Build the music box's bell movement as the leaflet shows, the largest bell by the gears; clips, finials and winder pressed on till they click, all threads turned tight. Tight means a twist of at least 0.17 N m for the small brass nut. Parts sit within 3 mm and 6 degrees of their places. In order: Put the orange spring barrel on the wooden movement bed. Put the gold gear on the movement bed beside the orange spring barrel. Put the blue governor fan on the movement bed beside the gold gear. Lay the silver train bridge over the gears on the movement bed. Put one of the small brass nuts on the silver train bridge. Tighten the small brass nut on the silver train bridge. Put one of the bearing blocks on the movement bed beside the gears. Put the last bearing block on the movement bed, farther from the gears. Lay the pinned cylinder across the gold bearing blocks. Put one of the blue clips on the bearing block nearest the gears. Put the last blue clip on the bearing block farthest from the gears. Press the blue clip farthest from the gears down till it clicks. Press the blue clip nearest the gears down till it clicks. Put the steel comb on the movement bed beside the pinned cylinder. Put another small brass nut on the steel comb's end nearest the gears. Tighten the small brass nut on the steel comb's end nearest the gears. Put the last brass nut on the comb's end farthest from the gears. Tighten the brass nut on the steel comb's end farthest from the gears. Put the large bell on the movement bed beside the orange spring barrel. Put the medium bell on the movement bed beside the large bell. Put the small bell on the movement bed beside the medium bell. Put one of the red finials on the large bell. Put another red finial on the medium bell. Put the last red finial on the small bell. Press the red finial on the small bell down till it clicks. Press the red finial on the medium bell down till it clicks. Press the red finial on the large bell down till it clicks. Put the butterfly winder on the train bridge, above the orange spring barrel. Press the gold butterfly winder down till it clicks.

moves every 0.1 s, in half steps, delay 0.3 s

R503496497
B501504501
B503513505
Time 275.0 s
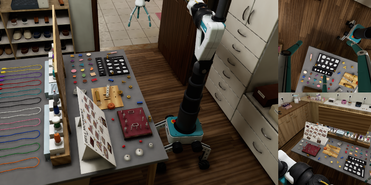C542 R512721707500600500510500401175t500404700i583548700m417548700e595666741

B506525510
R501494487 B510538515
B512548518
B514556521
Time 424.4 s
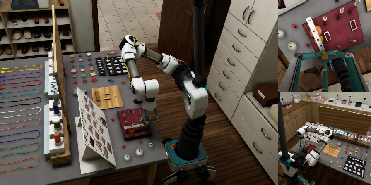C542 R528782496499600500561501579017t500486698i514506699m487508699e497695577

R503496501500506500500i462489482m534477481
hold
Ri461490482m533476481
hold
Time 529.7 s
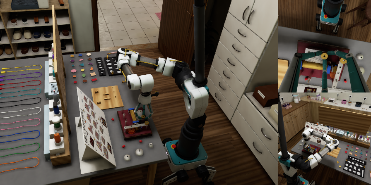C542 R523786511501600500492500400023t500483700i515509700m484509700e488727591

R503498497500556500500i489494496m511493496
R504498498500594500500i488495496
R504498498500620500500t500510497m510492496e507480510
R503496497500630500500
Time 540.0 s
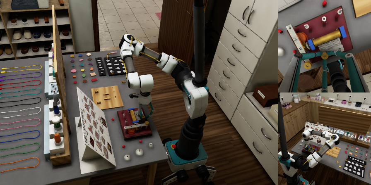C542 R522786511500600500567500574019t500485698i514507699m485508699e495703595

R504496498500634500500
R506496498500634500500i481494493m517489493e523458499
R503496497502634499500
R503496497502634499500
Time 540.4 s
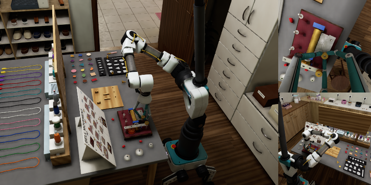C542 R523786511500600500600500503019t500485699i514507699m485508699e498696595

R503496497500626500500
R503496497500588500500
R504496498500546500500
hold
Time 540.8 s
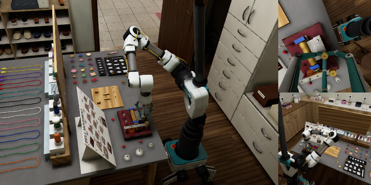C542 R523786511500600500572500431019t500485699i513508699m486508699e502689594

hold
hold
hold
R503496497501498502500t500506498i491496497m509495497
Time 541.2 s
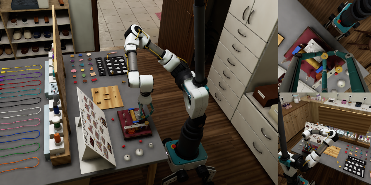C542 R523786511501600500549500413019t500485699i513508699m486508699e504686593

R503496497501496502500t500500501i500500501m500500501
R503496497500494500500t500499500i501501500m499500500
R502496499500492500500t500499500i501501500m499501500
R502500499t500499499i501501499m498501499
R502500499499490503500t500498499i502501499
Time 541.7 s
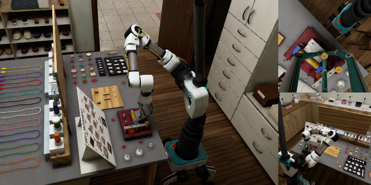C542 R523786511500600500550500413021t500483700i514508699m485508700e504685593

R504500498498454501500i502501500m498501500
R502498499500412500500e483530512
R502498499500382500500t500499501i502501501
R501498497500370500500t500499501
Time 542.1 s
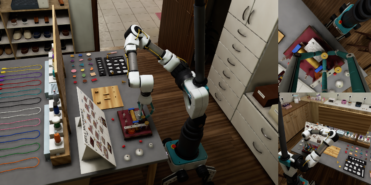C542 R523786511500600500555500417025t500481699i516510698m483509699e504686593

R502498499500366500500i502500500m499501500
R500500500500364500500t500499500e478546509
R502498499498364501500i501500500
R504498498498366501500
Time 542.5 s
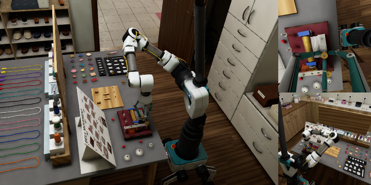C542 R523786511500600499592500461028t500479699i518511699m482510699e500692594

R502498499498366501500
R501498497500366500500e484540503
R501498497500364500500
R503498497501364502500
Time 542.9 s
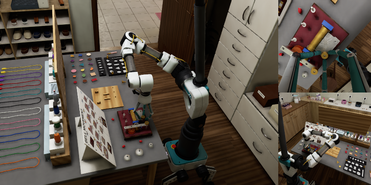C542 R523786511501600499587500549030t500478699i519511699m481511699e497699595

R504500498500364500500e487534501
R503498497498366501500
R504498498498366501500
R504498498500366500500
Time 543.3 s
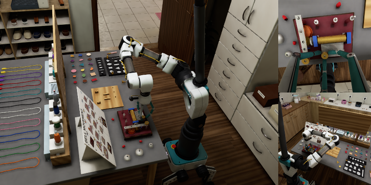C542 R523786511501600500525500597031t500478699i519511699m481511699e494706595

R502498499500366500500e490534498
R503498497500366500500
R504498498500364500500
R504498498500364500500e493528499
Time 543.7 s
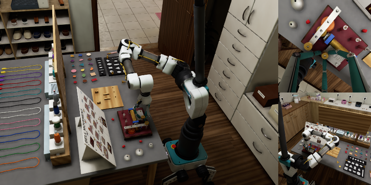C542 R523786511501600500447500585031t500478699i519511699m481511699e492712594

R502498499500364500500
R502498499500366500500
R504498498500366500500e493532499
R504500498500366500500
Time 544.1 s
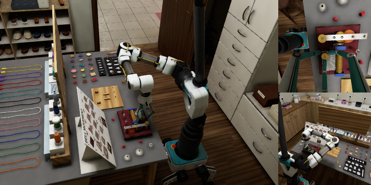C542 R523786511501600501402501520031t500478699i519511699m481511699e490717592

R504498498500364500500e494526502
R504498498500364500500
R502498499500364500500
R502498499500372500500e497524503
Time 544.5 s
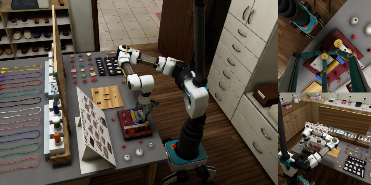C542 R523786511500600501412501452031t500478699i519511699m481511699e489721591

R502498499500410500500
hold
hold
hold
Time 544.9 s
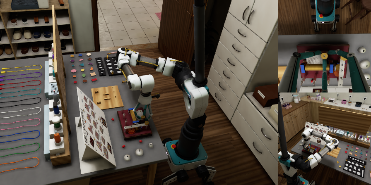C542 R523786511500600500481500402031t500478699i519511699m481511699e488726591

hold
Rt500502500i498499500m502499500
R502498499500504500500t500505500i496498500m504498500
R502498499500506500500
R502498499500508500500t500505500i496498500m503498500
R504498498500512500500t500502499i498499499
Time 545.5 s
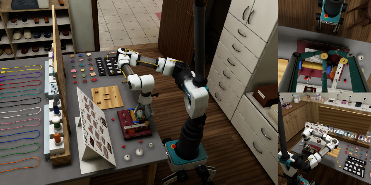C542 R523786511500600500493500400030t500479699i519511699m481511699e488726591

R504498498500522500500t500507497i492495497m508495497
R504498498501558502500t500511496i486492495m514492495
R504498498501596502500t500513496i485492495m516491494e503484507
R503498497500624500500i485492494m515490494
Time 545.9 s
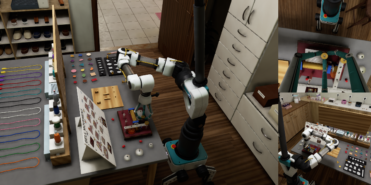C542 R523786511500600500490500401022t500483700i515509699m485509699e488726591

R503498497500634500500e505476513
R501498497500638500500i485492494m515489493
R503496497500638500500t500513496i484492494m516489493
R504498498500638500500e507476512
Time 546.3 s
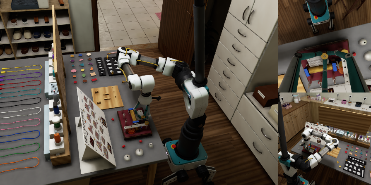C542 R523786511500600501445500417018t500485698i513507699m486509699e489724591

R504498498498638501500
R502496499501638502500m517488493
R502496499501638502500e508474509
R501496497500638500500
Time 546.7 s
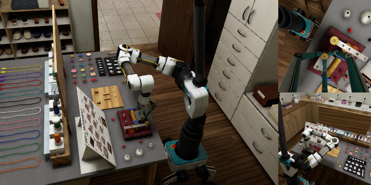C542 R523786511500600501403501474018t500485698i513507698m486509699e489719592

R502496499498638501500
R502498499498638501500e512472512
R504498498500638500500
R504496498500638500500
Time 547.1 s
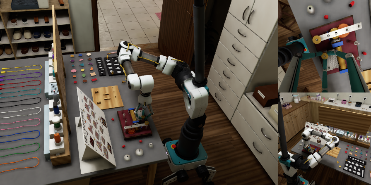C542 R523786511500600501421500562018t500485698i513508699m486509699e491714593

R504498498500638500500e512470508
R502496499501638502500t500512496i482491493m515487493
R504496498500638500500
R504496498500638500500e514464507
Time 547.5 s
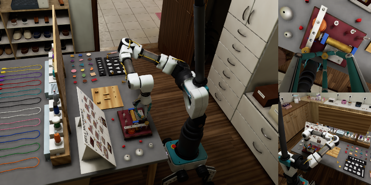C542 R523786511500600500492500600018t500485698i514508699m487509699e493709594

R504496498500638500500
R504496498500638500500
R504498498500632500500e519464503
R504496498500592500500
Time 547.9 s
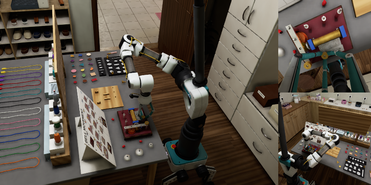C542 R523786511500600500568500573018t500485698i514508699m487509699e495703594

R504496498500548500500
Ri482493493
hold
hold
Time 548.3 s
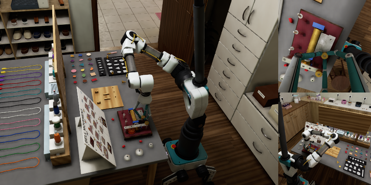C542 R523786511500600500600500507018t500485699i514507699m487508698e498696594

R503496497501516502500t500516494i478491491m518485491
R504496498500530500500t500525490i467485484m529479484
R504496498500540500500i466484483m530478483
R504496498500542500500t500526489
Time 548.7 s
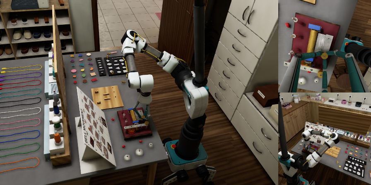C542 R523786511500600500600500500018t500484699i514507699m487508698e498696594

R504496498500544500500t500525490
R504496498500544500500
R504496498500544500500
R504496498500544500500
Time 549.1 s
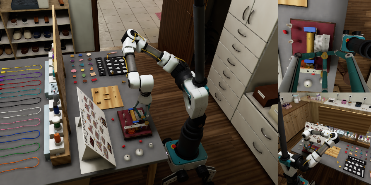C542 R523787511500600500598500480017t500485698i513507698m487508698e499694594

R504496498500544500500i465486483m529477483
R504496498500544500500
R504496498500544500500m528476484
R504496498500544500500
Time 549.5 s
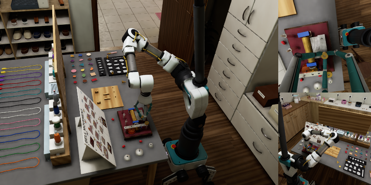C542 R523787511500600500591500459017t500485698i513506698m488509698e500692594

R504496498500536500500e509486505
R504496498500526500500i463488483m527474484
R504496498500518500500
R504496498500516500500
